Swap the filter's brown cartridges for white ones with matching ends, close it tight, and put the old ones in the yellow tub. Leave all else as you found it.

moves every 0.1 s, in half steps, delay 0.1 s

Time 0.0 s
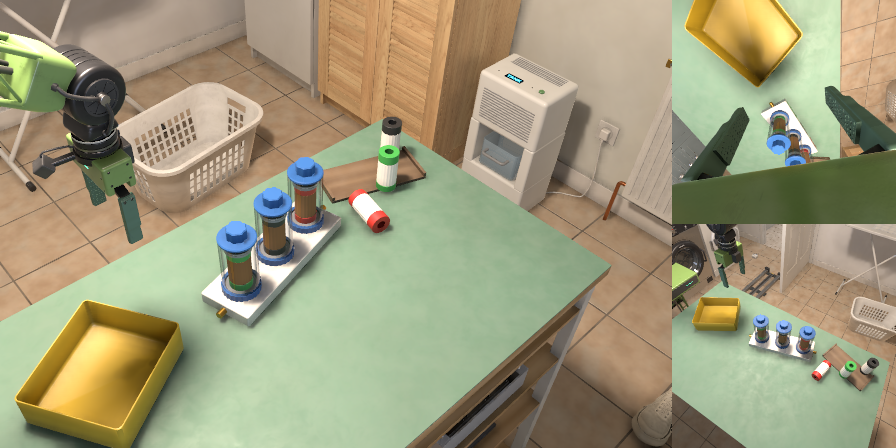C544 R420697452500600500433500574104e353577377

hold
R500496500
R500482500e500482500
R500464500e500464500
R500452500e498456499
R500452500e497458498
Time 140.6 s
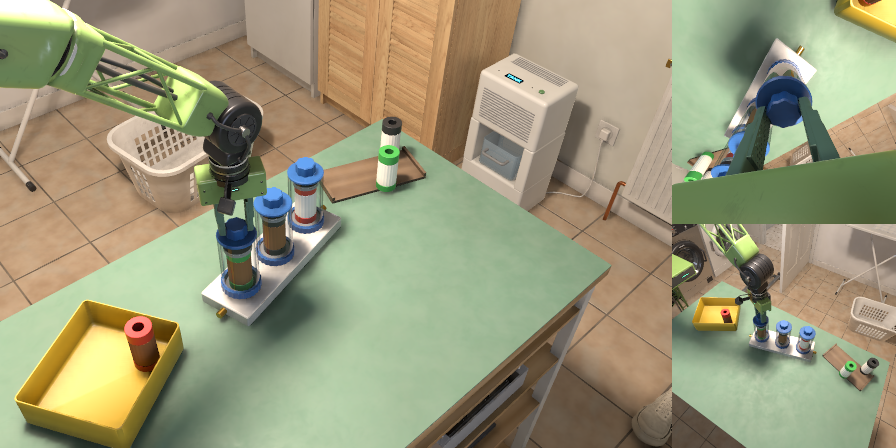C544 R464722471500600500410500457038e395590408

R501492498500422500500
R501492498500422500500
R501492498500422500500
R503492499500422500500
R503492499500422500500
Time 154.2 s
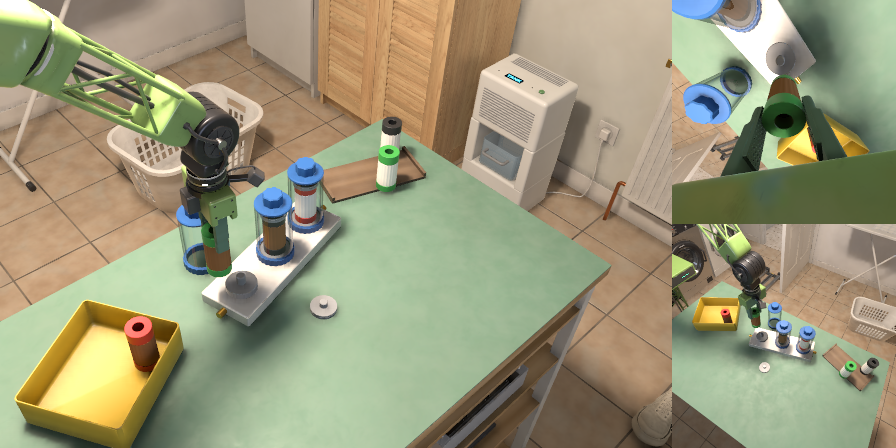C544 R447723462500600501555501416045e387583403

R406494450497496501500
R405496448497496501500
R407496448499496502500
R407496448499496502500
R407498448499496502500
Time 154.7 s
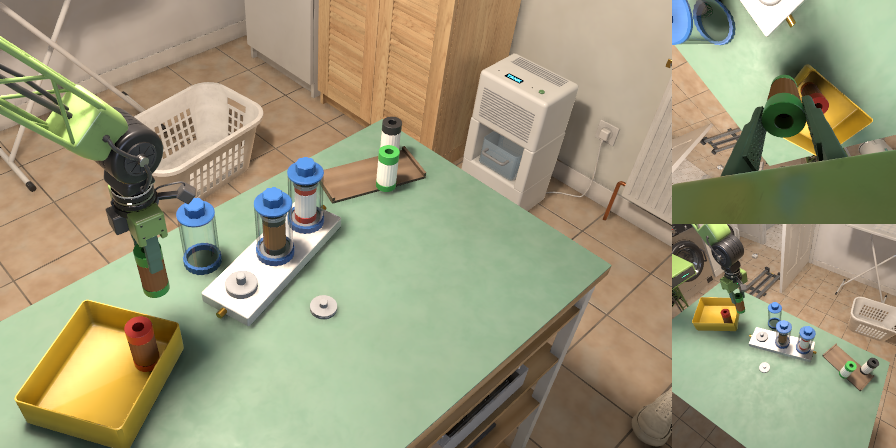C544 R424722449500600500558500418045e372571394

R409502449500496500500
R416520453500494500500
R427536461499494502500
R461528479
R488508492
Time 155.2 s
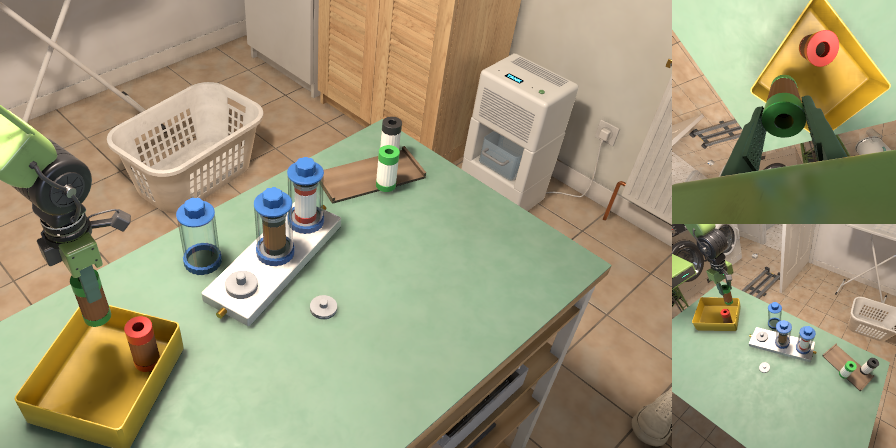C544 R404727438500600500561500421045e363567390

hold
hold
R499542502
R496580502
R498586506
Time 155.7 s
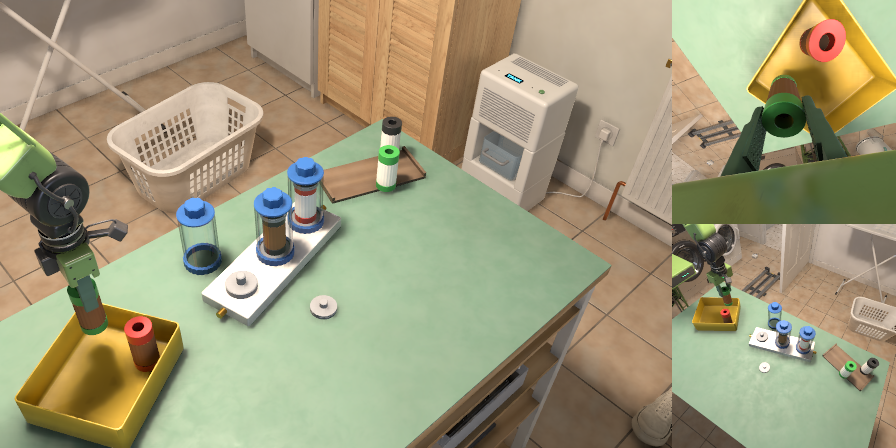C544 R404736438500600499561500421045e368571396

R497564501
R498548499
R500536500
R500516500
R500504500
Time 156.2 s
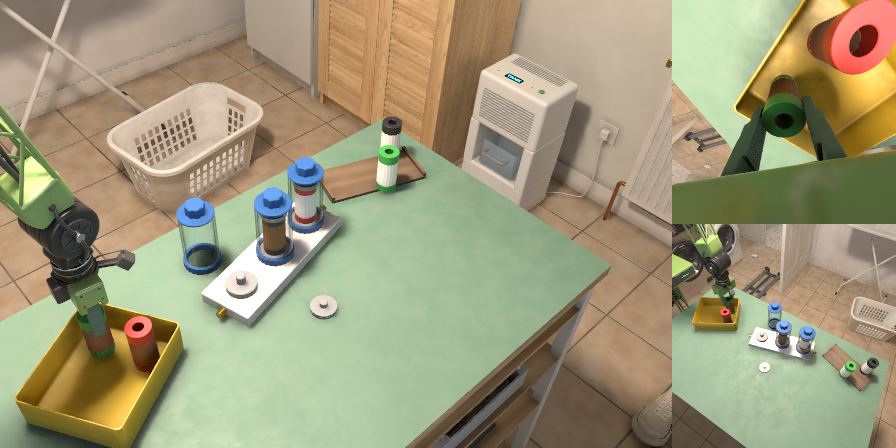C544 R403749438500600500561500421045e375578405

hold
hold
R500500500500500500515
hold
hold
hold
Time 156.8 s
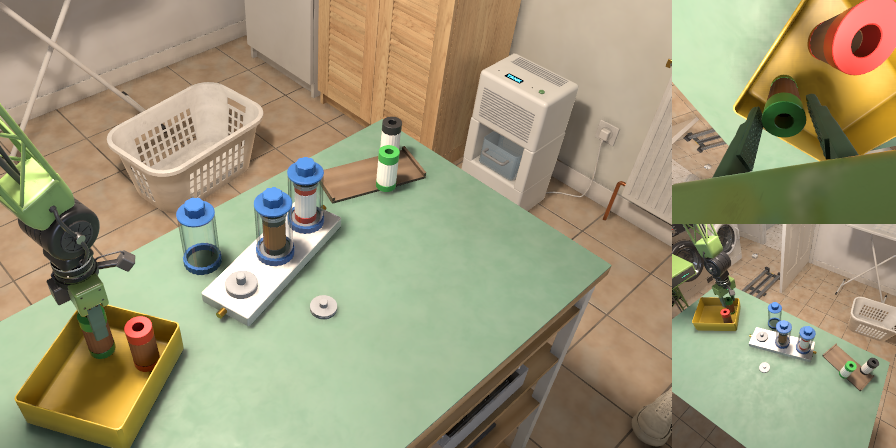C544 R403749438500600500561500421060e375578405

hold
hold
R500452500500506500500
R505408503503512499508
R523404520507526497500
R552430544507542497500
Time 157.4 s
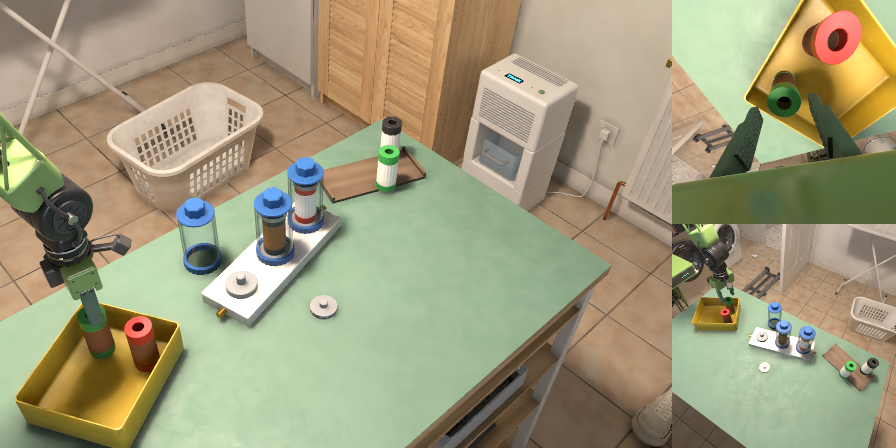C544 R406733440501600502552501415068e367570395

R568448560509546497500
R575454564512544496500
R580464568512542496500
R583466567512542496500
R580462568514542497500
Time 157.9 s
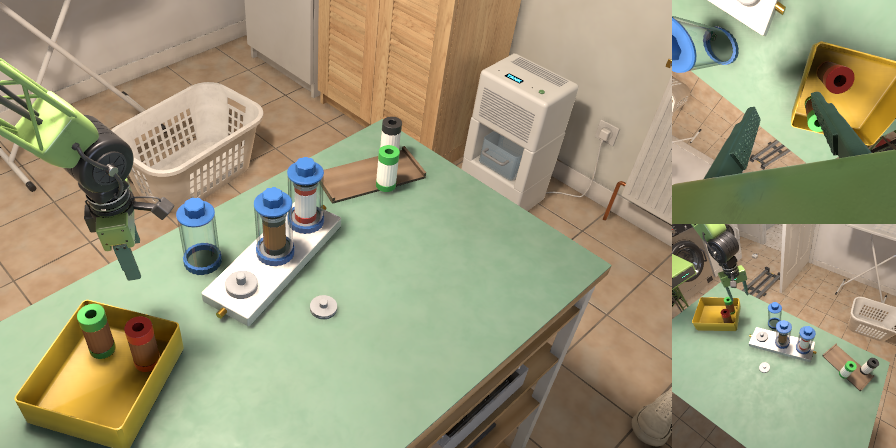C544 R426721457507599511512510401068e371571394

R582464569516542498500
R582466569516542498500
R580464568514542500500
R580464568516542501500
R582464569516540501500
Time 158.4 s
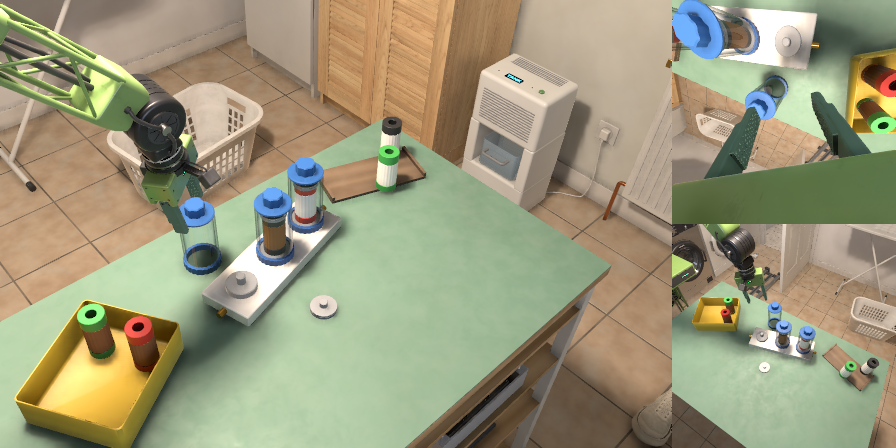C544 R451710478513597521468524408068e378577399

R580462568518540502500
R582466569518542502500
R582468569519542503500
R580474570521540504500
R583482570520540506500
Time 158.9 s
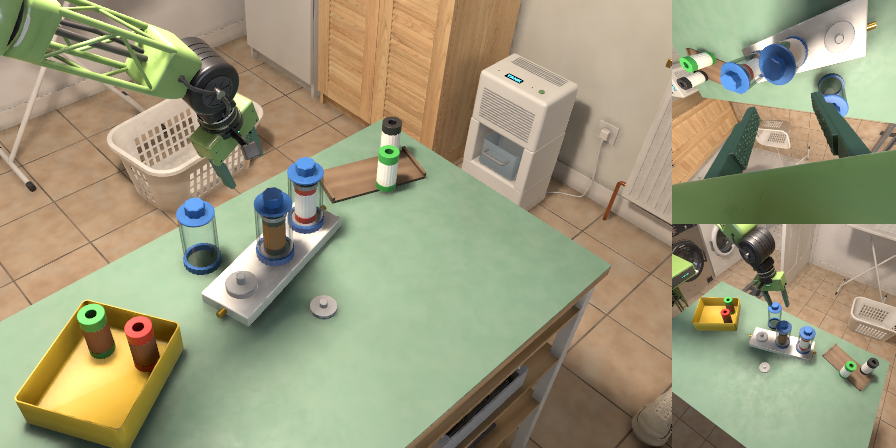C544 R471701496519594530438535430068e388585406

R585490571520542506500
R587500572522542507500
R585508571523542508500
R585518571523540508500
R582524572523538508500
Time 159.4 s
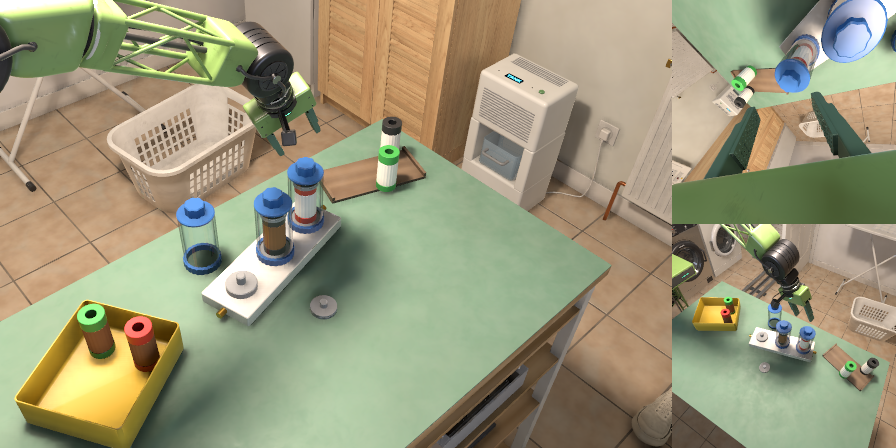C544 R497702517525588540412538471068e402601417

R580532570524538511500
R580538568524538511500
R580542568524536511500
R578542567524536511500
R579546565526536512500
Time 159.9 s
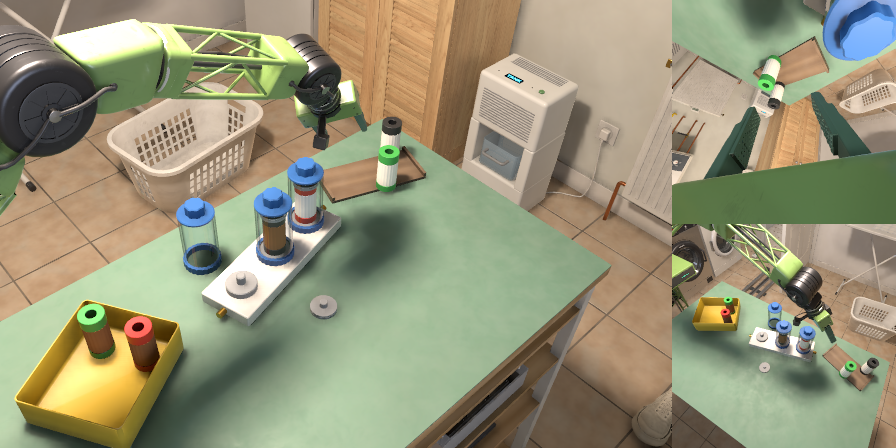C544 R517711534530583547405530508068e417625429

R575550564527536513500
R568562557526538515500
R557576548527538518500
R540592534526536519500
R524596518524534518500
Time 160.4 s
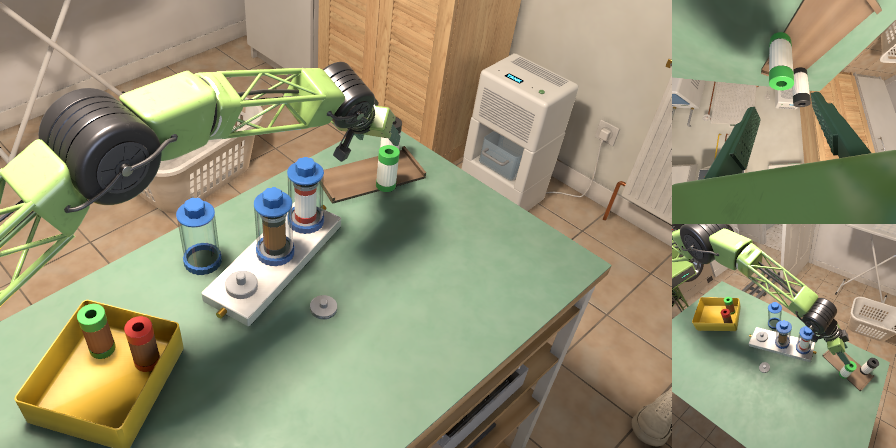C544 R534730548535576554412508546068e429652438

R507560507514520512500
R502520501505506503500
hold
hold
hold
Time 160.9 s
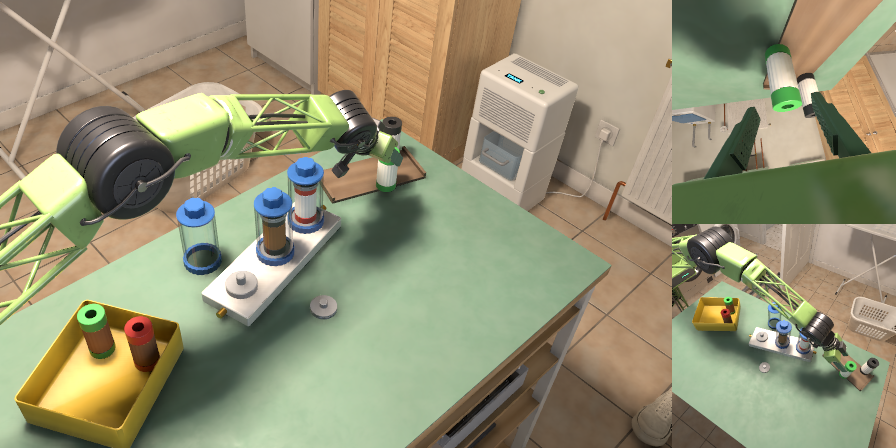C544 R535738549536575556416500554068e430656439

hold
R507518512
R512536522
R516546527
R515540524
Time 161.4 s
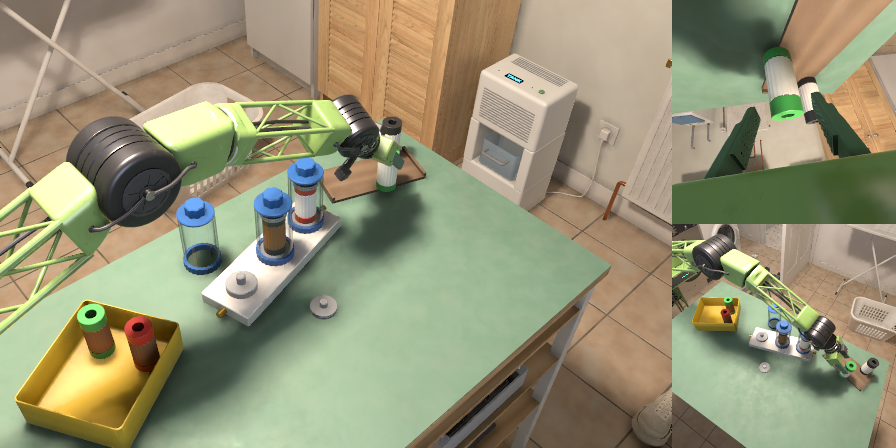C544 R537744553536575556416500554068e432665442

R517540526
R515542524
R507524514
R502506504
hold
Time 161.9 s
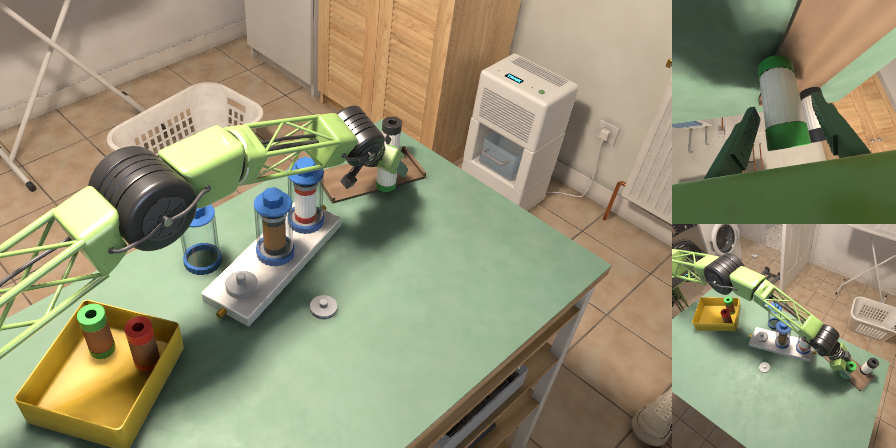C544 R540751557536575556416500554068e434678445

R500500500500500500460
R500500500500500500460
R500498500501500498460
R500500500500500500460
R500500500500500500460
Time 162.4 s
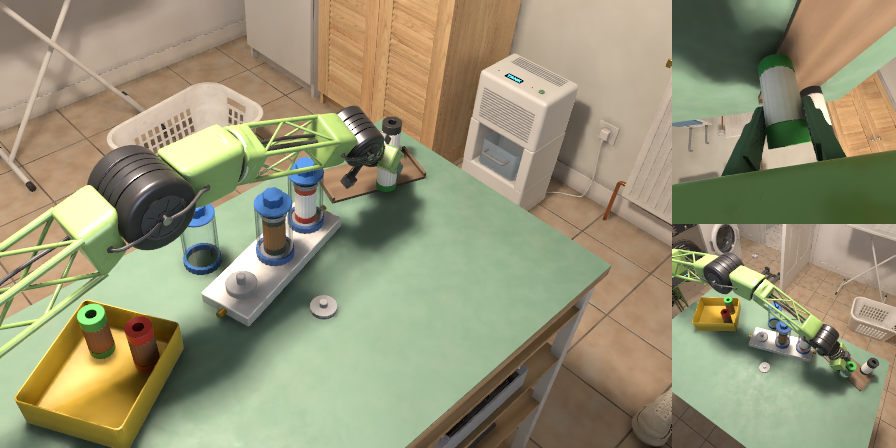C544 R540751557536574556416500554044e434678445

R502500501500500500490
R502500501500500500490
R500500500500500500490
hold
hold
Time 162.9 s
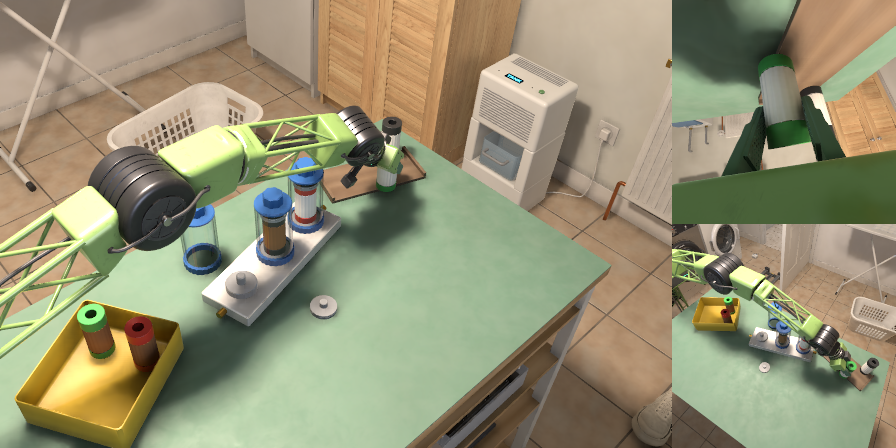C544 R540751557536574556416500554044e434678445

hold
R500500500
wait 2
R492464487497496501500
R481428471496488502500
R468416447493480503500
R460438435489474505500
